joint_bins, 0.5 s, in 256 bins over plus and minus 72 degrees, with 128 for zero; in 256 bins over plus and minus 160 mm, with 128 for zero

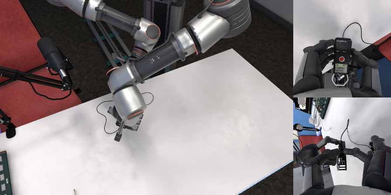R joints 81 -8 -114 92 -149 93 98, 539 65 135, 80 -12 -58, -59 -30 -75, 9, tips 0 -15 129, 23 79 144, 0 11 130, -23 79 145. L joints 85 17 -116 70 123 -61 132, 609 107 84, -28 -30 -91, 10 -96 28, 38, tips 0 29 145, 23 -27 147, 0 -27 146, -23 -27 146. Torso joints 738. Base. Camera 969 348 757, -57 -24 -79, -39 92 0

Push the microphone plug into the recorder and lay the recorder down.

139 128 127 142 138 133 136 60 128 125 128 128 140 120 128 133 128 128 139 120 129 119 118 114 102 152 116 46 128 128 128 128 128 128 128 128 128 128 128 128 127 128 128 128
